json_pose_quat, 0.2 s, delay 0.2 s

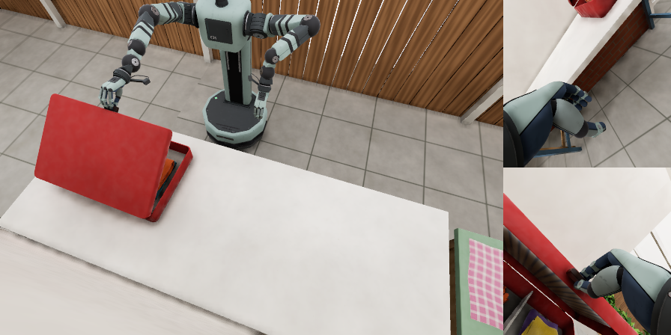R 818 -190 300, 73 -4 -68, 68 -6 73, 5, tips 12 27 105, 17 44 106, 4 45 105, -11 45 102. L 473 314 44, 0 0 -100, -100 -1 0, 44, tips 13 -11 104, 18 -68 105, 3 -68 105, -10 -68 102. Base. Camera 1346 528 1082, -47 -13 -87, -27 96 0
{"right": {"position": [0.818, -0.190, 0.300], "rotation": [0.288, 0.674, 0.622, 0.276], "gripper": 0.005, "thumb": [0.012, 0.027, 0.105], "index": [0.017, 0.044, 0.106], "middle": [0.004, 0.045, 0.105], "ring": [-0.011, 0.045, 0.102]}, "left": {"position": [0.473, 0.314, 0.044], "rotation": [0.002, 0.709, -0.705, 0.002], "gripper": 0.044, "thumb": [0.013, -0.011, 0.104], "index": [0.018, -0.068, 0.105], "middle": [0.003, -0.068, 0.105], "ring": [-0.010, -0.068, 0.102]}, "base": [0.000, 0.000, 0.000]}

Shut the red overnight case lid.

{"right": {"position": [0.813, -0.190, 0.295], "rotation": [0.295, 0.671, 0.620, 0.281], "gripper": 0.000, "thumb": [0.018, 0.059, 0.088], "index": [0.016, 0.028, 0.099], "middle": [0.004, 0.041, 0.103], "ring": [-0.011, 0.043, 0.101]}, "left": {"position": [0.473, 0.314, 0.043], "index": [0.018, -0.068, 0.106], "middle": [0.003, -0.067, 0.105]}}
